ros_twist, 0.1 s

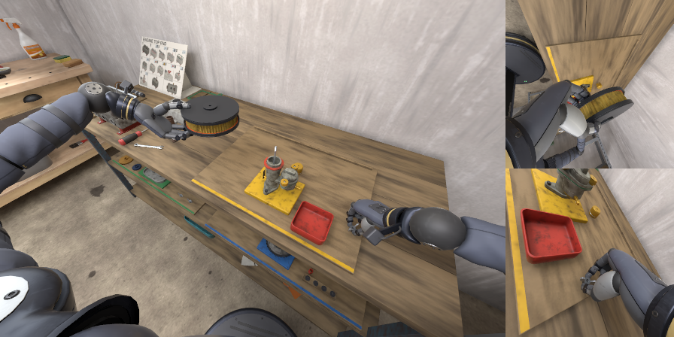R 445 -206 29, 0 -1 -100, 90 44 0, 4, tips 16 33 124, 16 58 125, 7 45 63, -10 43 56, -22 42 51. L 555 311 258, 33 -93 17, -6 16 99, 42, tips 15 -19 124, 21 -76 125, 4 -76 125, -12 -75 121, -27 -72 109. Base. Camera 129 20 539, 67 17 -72, 24 -97 0

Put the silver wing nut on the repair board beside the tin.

right_twist: {linear: {x: 0.000, y: 0.000, z: 0.000}, angular: {x: 0.00, y: 0.00, z: 0.00}}
right_gripper: {position: 0.000}
right_thumb: {thumb_x: 0.000, thumb_y: 0.000, thumb_z: 0.000}
right_index: {index_x: 0.000, index_y: 0.000, index_z: 0.000}
right_middle: {middle_x: 0.000, middle_y: 0.000, middle_z: 0.000}
right_ring: {ring_x: 0.000, ring_y: 0.000, ring_z: 0.000}
right_little: {little_x: 0.000, little_y: 0.000, little_z: 0.000}
left_twist: {linear: {x: 0.024, y: 0.151, z: -0.005}, angular: {x: 0.00, y: 0.00, z: 0.00}}
left_gripper: {position: 0.027}
left_thumb: {thumb_x: 0.000, thumb_y: 0.000, thumb_z: 0.000}
left_index: {index_x: 0.000, index_y: 0.000, index_z: 0.000}
left_middle: {middle_x: 0.000, middle_y: 0.000, middle_z: 0.000}
left_ring: {ring_x: 0.000, ring_y: 0.000, ring_z: 0.000}
left_little: {little_x: 0.000, little_y: 0.000, little_z: 0.000}
cmd_vel: {linear: {x: 0.000, y: 0.000}, angular: {z: 0.00}}
